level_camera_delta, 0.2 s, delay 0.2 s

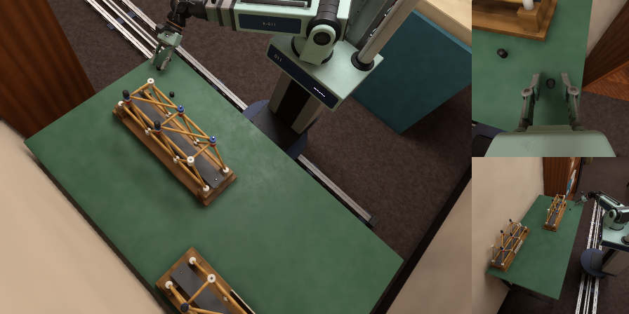R -178 985 783, -38 61 -70, -88 0 48, 34. Base. Camera 1012, 12 92 38, 99 -12 0

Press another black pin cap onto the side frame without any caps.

R500505500500500500466 B500500500
